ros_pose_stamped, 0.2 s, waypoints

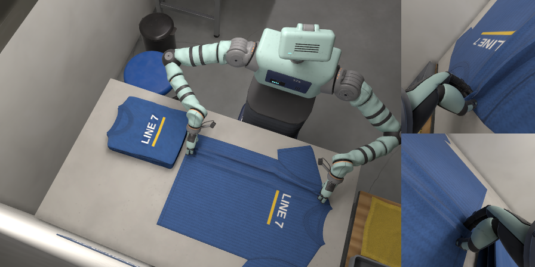R 466 -308 14, 0 0 -100, 100 -1 0, 26, tips 12 19 105, 18 58 106, 3 58 105. L 467 302 12, 1 0 -100, -100 0 -1, 10, tips 13 -31 103, 18 -51 104, 4 -54 104. Base. Camera 975 -47 1546, -36 -15 -92, -36 93 -2
right_pose: {position: {x: 0.4663, y: -0.3079, z: 0.0136}, orientation: {x: 0.710, y: 0.705, z: 0.001, w: 0.000}}
right_gripper: {position: 0.0261}
right_thumb: {thumb_x: 0.0125, thumb_y: 0.0194, thumb_z: 0.1046}
right_index: {index_x: 0.0179, index_y: 0.0580, index_z: 0.1055}
right_middle: {middle_x: 0.0034, middle_y: 0.0582, middle_z: 0.1053}
left_pose: {position: {x: 0.4669, y: 0.3020, z: 0.0122}, orientation: {x: -0.707, y: 0.707, z: -0.002, w: 0.002}}
left_gripper: {position: 0.0097}
left_thumb: {thumb_x: 0.0132, thumb_y: -0.0305, thumb_z: 0.1027}
left_index: {index_x: 0.0178, index_y: -0.0514, index_z: 0.1040}
left_middle: {middle_x: 0.0036, middle_y: -0.0543, middle_z: 0.1042}
base: {forward: 0.0000, left: 0.0000, turn_left: 0.000}

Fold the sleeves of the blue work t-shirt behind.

right_pose: {position: {x: 0.4664, y: -0.3072, z: 0.0111}, orientation: {x: 0.710, y: 0.705, z: -0.001, w: -0.001}}
right_gripper: {position: 0.0137}
right_thumb: {thumb_x: 0.0135, thumb_y: 0.0314, thumb_z: 0.1016}
right_index: {index_x: 0.0179, index_y: 0.0510, index_z: 0.1035}
right_middle: {middle_x: 0.0034, middle_y: 0.0542, middle_z: 0.1043}
left_pose: {position: {x: 0.4667, y: 0.3018, z: 0.0085}, orientation: {x: -0.707, y: 0.707, z: 0.000, w: 0.000}}
left_gripper: {position: 0.0149}
left_thumb: {thumb_x: 0.0132, thumb_y: -0.0255, thumb_z: 0.1037}
left_index: {index_x: 0.0178, index_y: -0.0544, index_z: 0.1050}
left_middle: {middle_x: 0.0036, middle_y: -0.0543, middle_z: 0.1044}
base: {forward: -0.0001, left: 0.0000, turn_left: 0.000}
